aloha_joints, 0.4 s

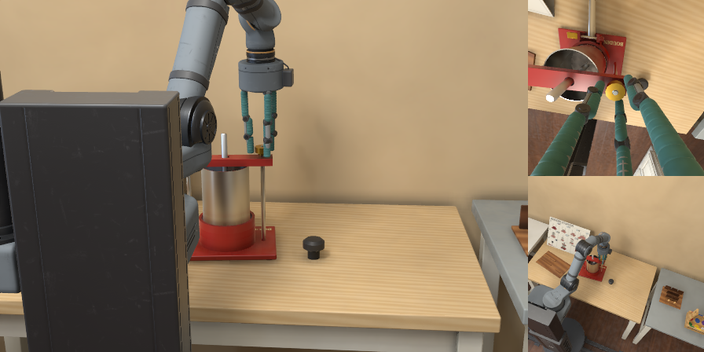R joints 22 -6 27 94 -19 69 90, 571 -166 245, 0 -1 -100, 82 -57 1, 41. Torso joints 813. Base. Camera -1083 -338 723, 95 10 -31, 10 -100 -1
[0.379, -0.096, 0.471, 1.639, -0.339, 1.207, 1.564, 0.32, 0.813, 0.000, 0.000, 0.000]

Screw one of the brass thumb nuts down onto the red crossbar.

[0.473, -0.229, 0.481, 1.620, -0.342, 1.219, 0.740, 0.32, 0.813, 0.000, 0.000, 0.000]
